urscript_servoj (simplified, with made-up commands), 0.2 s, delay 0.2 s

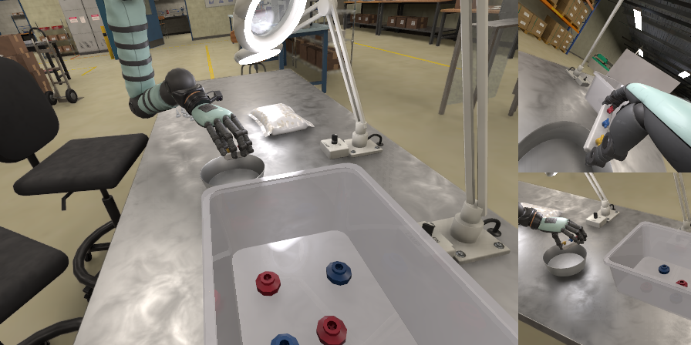R joints -5 -22 139 7 -54 -3, 388 24 111, 42 0 -91, 91 1 42, 85, tips 14 -2 125, 25 98 126, 5 98 125, -15 93 122, -38 92 108. Torso joints 338. Base. Camera 914 -294 418, -69 50 -52, 63 77 -9
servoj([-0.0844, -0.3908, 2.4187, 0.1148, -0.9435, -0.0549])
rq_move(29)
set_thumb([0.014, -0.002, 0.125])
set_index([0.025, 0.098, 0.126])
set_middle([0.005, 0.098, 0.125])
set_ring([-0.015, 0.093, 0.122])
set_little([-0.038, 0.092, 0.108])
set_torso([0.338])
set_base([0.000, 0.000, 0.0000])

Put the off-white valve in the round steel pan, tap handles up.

servoj([-0.0605, -0.5378, 2.4403, -0.0183, -0.8402, 0.0089])
rq_move(69)
set_thumb([0.016, 0.018, 0.126])
set_index([0.024, 0.086, 0.127])
set_middle([0.005, 0.090, 0.126])
set_ring([-0.015, 0.094, 0.122])
set_little([-0.038, 0.093, 0.108])
set_base([0.000, 0.000, 0.0001])
